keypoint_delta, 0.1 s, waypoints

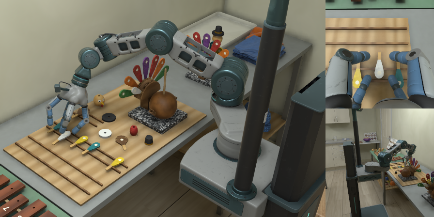R -298 1049 1416, -33 86 -40, -16 36 92, 69, tips 0 -44 157, 44 0 157, 0 44 157, -44 0 157. Base. Camera 1114, 3 56 83, 100 -6 0

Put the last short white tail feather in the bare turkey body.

R500508498499502504501498496t500505500i495500500m500496500r505500500 B500500500
